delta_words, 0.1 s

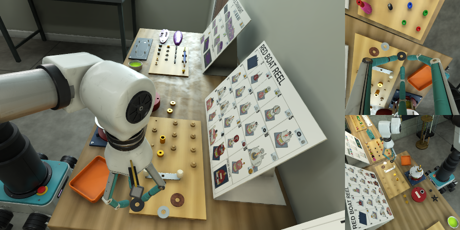R -60 471 230, 0 100 0, -98 0 21, 33, tips 0 -23 199, 20 11 199, -20 12 200. Base. Camera 530, 4 68 73, 100 -6 0

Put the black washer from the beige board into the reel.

R right 2 down 12 near 1 open 1t500500500i500500500m500500500 B500500500
